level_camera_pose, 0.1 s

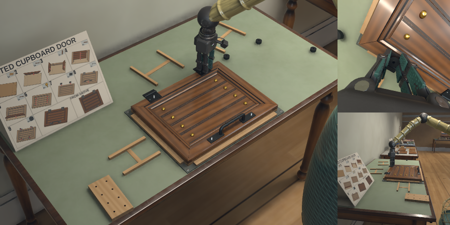R 157 1295 1581, -1 100 -1, -55 -1 -83, 24. Base. Camera 1361, 1 70 71, 100 -1 0
R539824645499600499445499417024 B500500500

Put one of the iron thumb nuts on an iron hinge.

R539824645500600499412499452013
